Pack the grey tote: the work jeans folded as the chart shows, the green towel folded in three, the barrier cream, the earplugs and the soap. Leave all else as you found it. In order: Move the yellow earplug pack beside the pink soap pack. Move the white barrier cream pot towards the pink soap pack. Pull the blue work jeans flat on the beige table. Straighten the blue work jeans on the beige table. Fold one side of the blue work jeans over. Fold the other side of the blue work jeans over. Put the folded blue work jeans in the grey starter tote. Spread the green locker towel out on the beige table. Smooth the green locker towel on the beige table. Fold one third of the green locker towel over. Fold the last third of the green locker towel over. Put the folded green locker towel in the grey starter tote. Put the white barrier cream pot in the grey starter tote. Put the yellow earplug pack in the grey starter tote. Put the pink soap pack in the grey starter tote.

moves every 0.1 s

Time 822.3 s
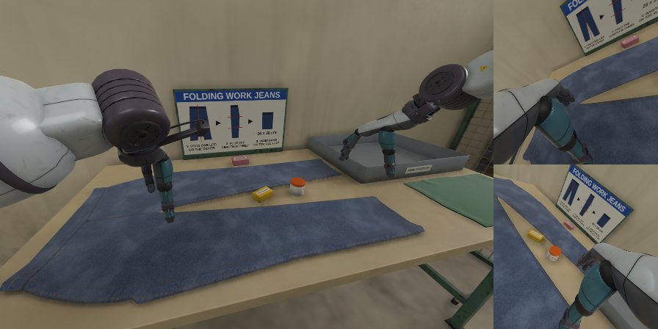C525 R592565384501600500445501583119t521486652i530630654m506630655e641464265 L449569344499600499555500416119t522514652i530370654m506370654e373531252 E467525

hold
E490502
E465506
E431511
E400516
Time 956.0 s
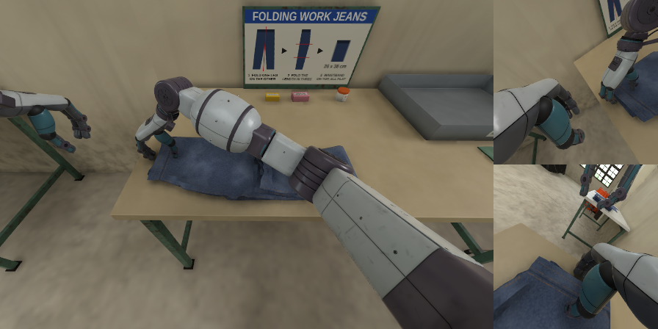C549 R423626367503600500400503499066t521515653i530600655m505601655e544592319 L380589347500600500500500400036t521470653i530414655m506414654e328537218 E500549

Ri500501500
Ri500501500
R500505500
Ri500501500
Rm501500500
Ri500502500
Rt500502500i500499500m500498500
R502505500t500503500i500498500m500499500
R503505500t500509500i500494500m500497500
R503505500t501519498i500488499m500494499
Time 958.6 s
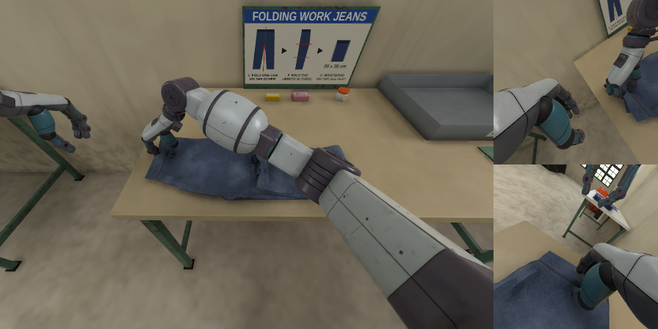C549 R428627367504600500400504499010t522547649i530574652m506580653e548593319 L380589347500600500500500400036t521470653i530414655m506414654e328537218 E500549

R503504500t502518494i500487496m500492498
Rt502519493i499486495m500492497
R502505500t502519493i499485495m500493498
R503505500t502520493i499484495m500493498
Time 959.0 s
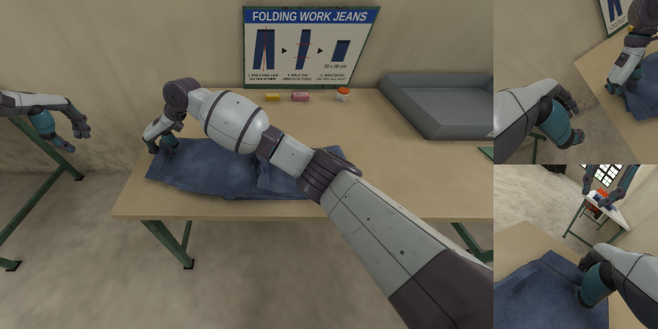C549 R429627367503600500400503499004t522550649i529574653m506575652e549593319 L380589347500600500500500400036t521470653i530414655m506414654e329537218 E500549

R504505501t503520492i500483494m500492498
R504505501t503521491i500481493m501491497
R504505501t503521491i500480493
R504505500m501491497
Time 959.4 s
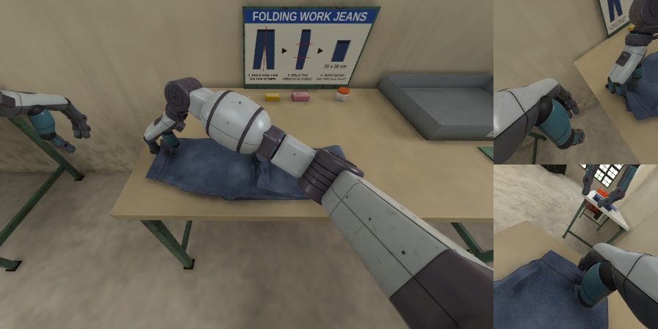C549 R430626367503600500400503499003t522550650i530574653m506574653e550594319 L380589347500600500500500400036t521470653i530414655m506414654e329537218 E500549

R504506500t503522491
Ri499480493m500491497
R502505501t503523490m500490496
R502505501i499480492
Rt503524490i499479492
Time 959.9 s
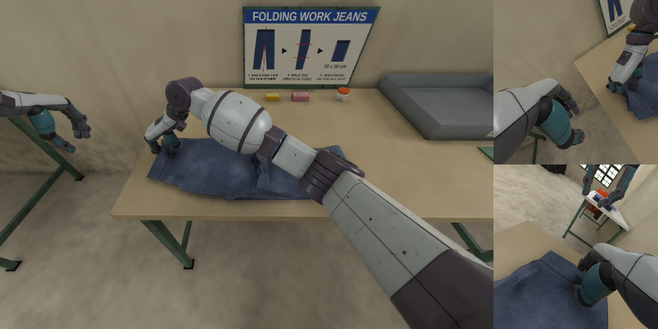C549 R430626367503600500400503499003t522550650i530573654m506573653e550594319 L380589347500600500500500400036t521470653i530414655m506414654e329537218 E500549

hold
hold
Rt503525490m501490496
hold
hold
Ri498478491m500489496
Rt502525489
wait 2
Ri500477491m501489495
R502505501
R502502501499500500500
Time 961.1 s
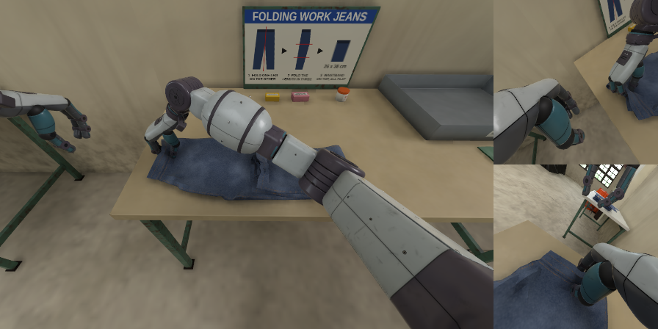C549 R430626367503600500400503499002t522550651i531573655m506573654e550594319 L380589347500600500500500400036t521470653i530414655m506414654e329537218 E500549

R502499501t503526489
R503494501
R503488501500500501500
R503484501t502527488m500489495
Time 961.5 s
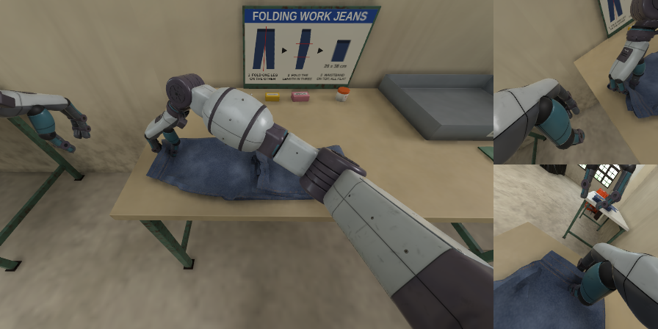C549 R431623367503600500400502499002t523550651i532572655m506572654e551593319 L380589347500600500500500400036t521470653i530414655m506414654e329537218 E500549

R503483500500500501500
R503484500500500501500
R503486500m501489495
R502489501500500501500i497478491
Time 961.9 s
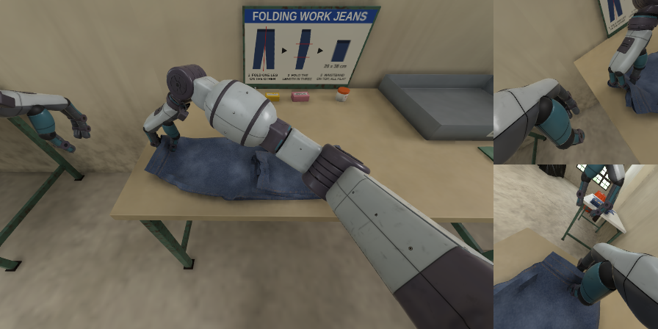C549 R433617367501600500400501499001t523550651i532572655m505571654e553591320 L380589347500600500500500400036t521470653i530414655m506414654e329537218 E500549

R501492500
R500496500
Ri499477491
hold
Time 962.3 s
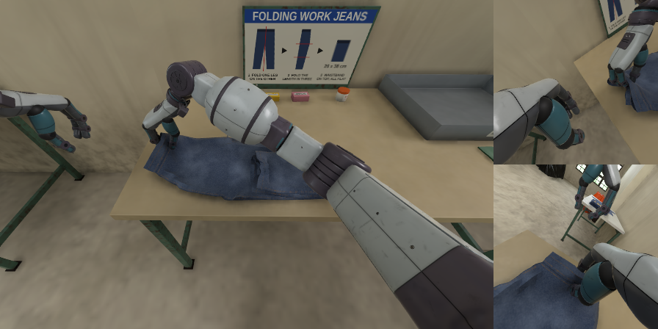C549 R433615367500600500400500499001t522550651i530572655m505571654e553590320 L380589347500600500500500400036t521470653i530414655m506414654e329537218 E500549

hold
Rt502528487i497477490
Rm501489495
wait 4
R503493500
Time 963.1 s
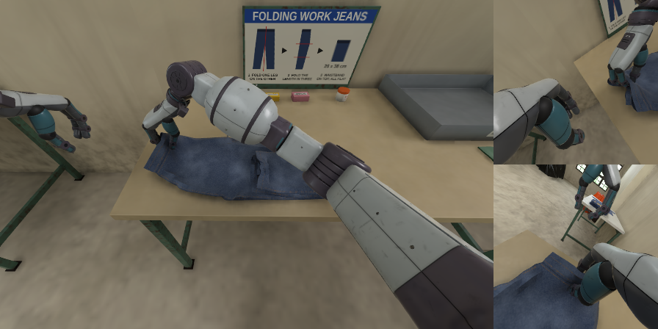C549 R433615367500600500400500499001t523550652i531571655m505570654e553590320 L380589347500600500500500400036t521470653i530414655m506414654e329537218 E500549

R507485500
R512476499
R516472498
R519468499e516486505
